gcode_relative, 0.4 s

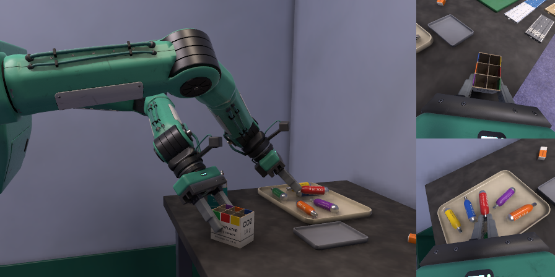R 811 -34 45, 65 -24 -72, -35 -94 -1, 8. L 559 -198 36, 40 -58 -71, -82 -57 0, 49. Camera 310 -938 344, 27 95 -17, 96 -28 0

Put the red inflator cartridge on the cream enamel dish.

T1 G91 G1 X0.0 Y-2.0 Z-16.0 A-0.1 B-0.3 C0.8 S0.0
T2 G91 G1 X0.0 Y0.0 Z0.0 A0.0 B0.0 C0.0 S45.1
